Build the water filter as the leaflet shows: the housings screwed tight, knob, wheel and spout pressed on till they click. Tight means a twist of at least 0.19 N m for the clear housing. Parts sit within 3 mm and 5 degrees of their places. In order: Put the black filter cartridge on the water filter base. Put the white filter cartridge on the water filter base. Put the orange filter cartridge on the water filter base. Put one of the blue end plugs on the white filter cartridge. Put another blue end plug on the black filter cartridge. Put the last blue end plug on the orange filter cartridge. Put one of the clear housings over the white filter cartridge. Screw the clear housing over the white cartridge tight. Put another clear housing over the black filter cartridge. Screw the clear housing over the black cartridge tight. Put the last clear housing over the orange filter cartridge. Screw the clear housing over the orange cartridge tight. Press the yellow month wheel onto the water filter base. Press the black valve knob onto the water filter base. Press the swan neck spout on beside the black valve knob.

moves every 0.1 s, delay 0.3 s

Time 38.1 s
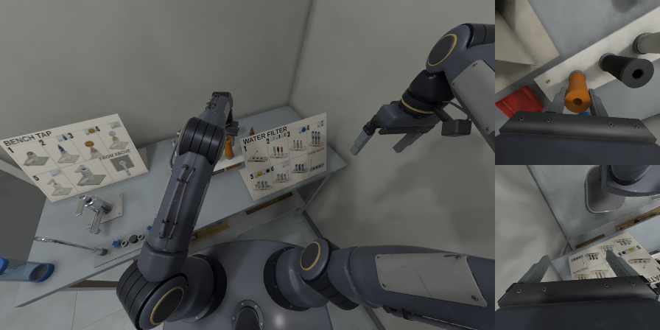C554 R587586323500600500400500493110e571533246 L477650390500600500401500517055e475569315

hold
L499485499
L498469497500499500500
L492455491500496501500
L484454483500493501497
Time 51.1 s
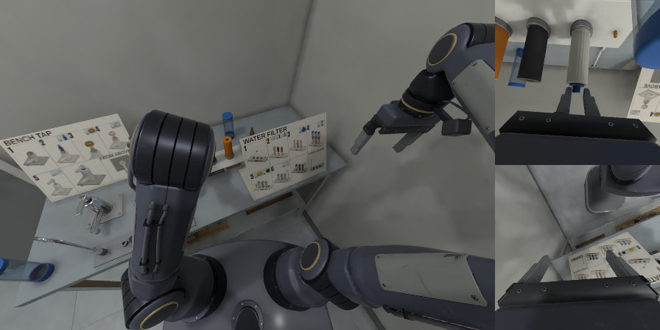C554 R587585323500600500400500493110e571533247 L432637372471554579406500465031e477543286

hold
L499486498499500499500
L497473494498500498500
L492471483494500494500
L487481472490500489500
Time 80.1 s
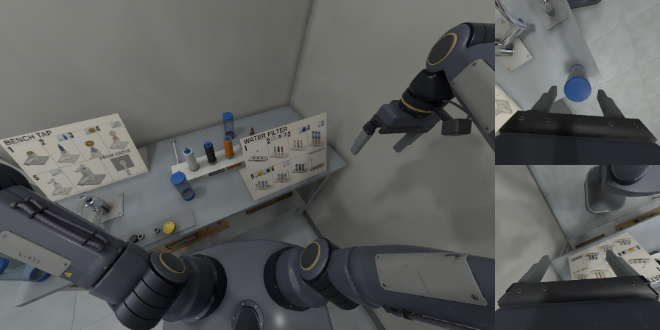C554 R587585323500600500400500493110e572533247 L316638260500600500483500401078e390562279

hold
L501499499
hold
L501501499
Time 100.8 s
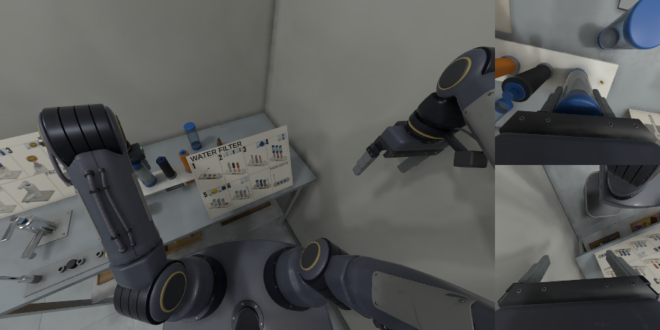C554 R585588309500600500400500493110e563534233 L386649350500600500405500468057e430549299

L499500496499555500500e486498491
L499500496500556500500e486498491
L498500496500555500500
L498500497500556500500
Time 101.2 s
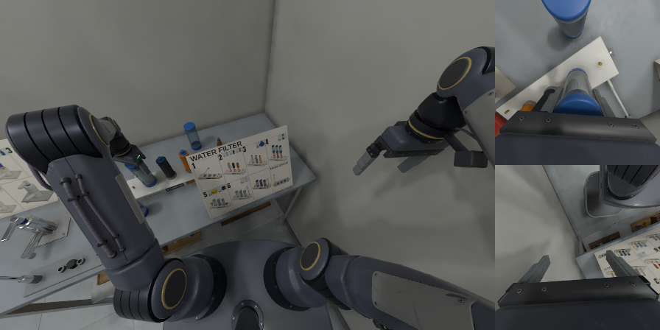C554 R585588309500600500400500493110e563534233 L386649350500600500410500544057e425548296

L498500497500555500500
L498500497500555500500
L498500497500556500500
L498500497500556500500
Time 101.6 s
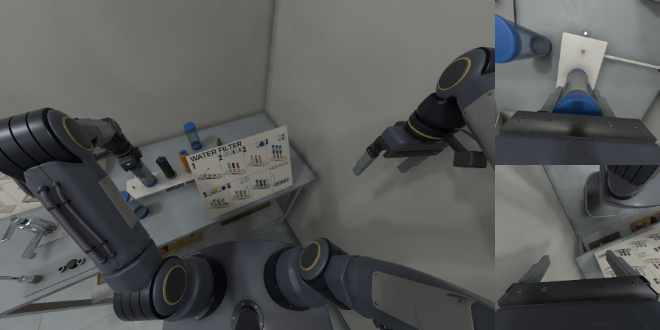C554 R585589309500600500400500493110e563534234 L386649350499600500467500594057e419548292

L498500498500555500513
L498500498500556500500e491503495
L498500498500551500500
L498500498500533500500
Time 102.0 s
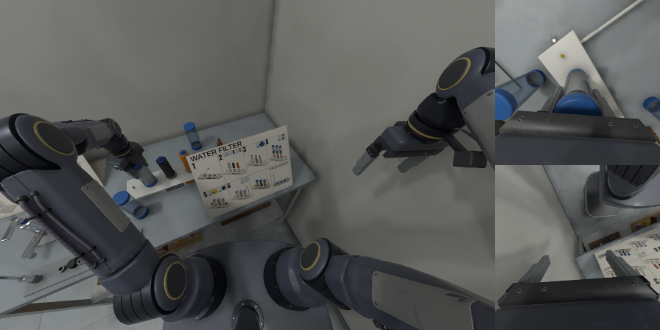C554 R585589309500600500400500493110e563534234 L386649350499600501543500590057e414549289

L498500498500513500500e493502497
hold
L501499498500500500500
L501499499
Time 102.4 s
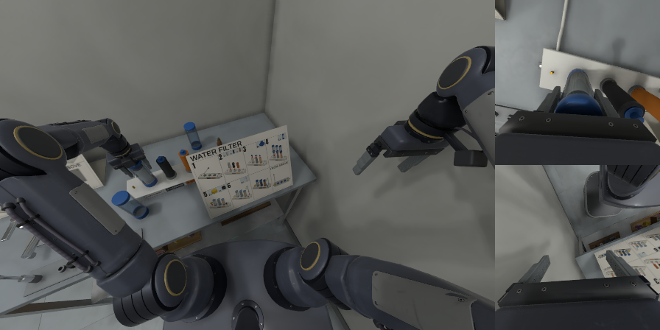C554 R585588309500600500400500493110e564534234 L386649350500600501586500551070e411549287

hold
hold
hold
L501499499500478500500
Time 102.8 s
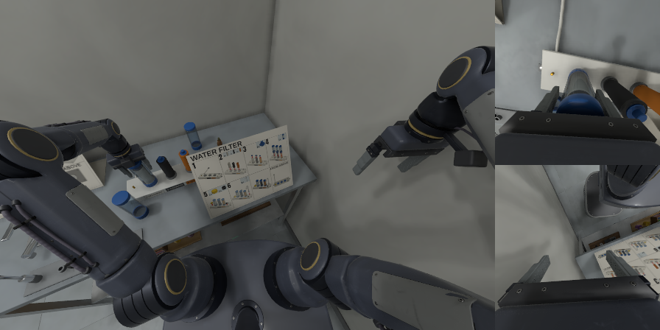C554 R585588309500600500400500493110e564534234 L386649350500600501586500550070e411549287

L501499499500455500500
L501499499500443500500
L500499499500443500500
L500499499500443500500
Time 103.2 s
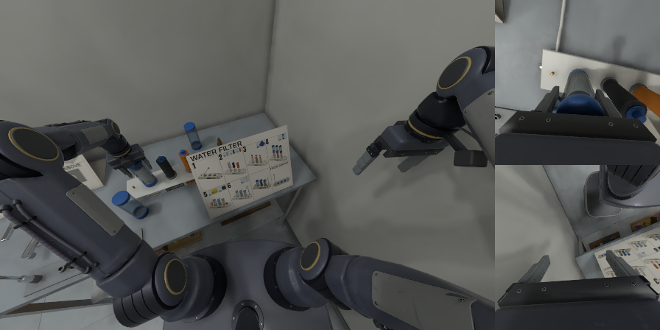C554 R585588309500600500400500493110e564534234 L386649350500600501575500566070e412549288

L500499499500443500500e514498509
L500499499500442500500
L500499499500443500500
L500500499500443501500
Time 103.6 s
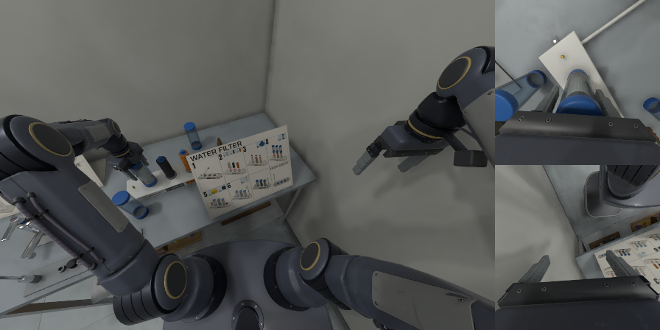C554 R585588309500600500400500493110e564534234 L386649350499600500504500600070e417548291

L500500499500444501500
L501499499500443500500
L501499499500443500500e516502511
L501499499500442500500
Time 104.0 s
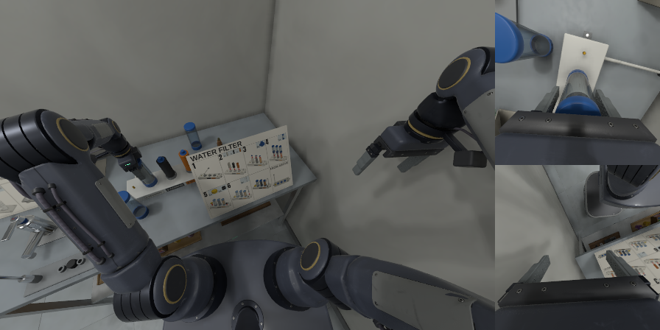C554 R585588309500600500400500493110e564534234 L386649350499600500430500572070e422548294

L501500499500442500500
L500499499501443500500
L500499499500443500500e517504512
L500499498500443500500
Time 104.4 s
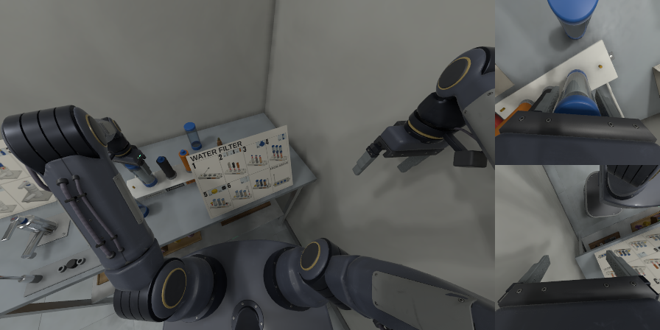C554 R585588309500600500400500493110e564534234 L386649349500600499401500490070e428549298

L500500499500442500500
L500500499500443500500
L500499499500443500500
L501499499500444500500e518509513
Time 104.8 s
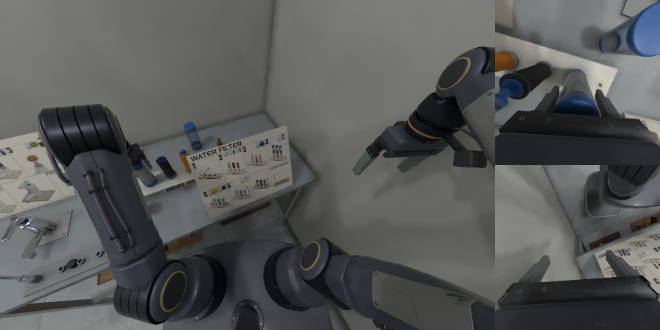C554 R585588309500600500400500493110e564534234 L386649349500600499431500427070e434551303

L501499499500443500500
L500500499500443501500
L500500499500442500500
L500500499500442500500
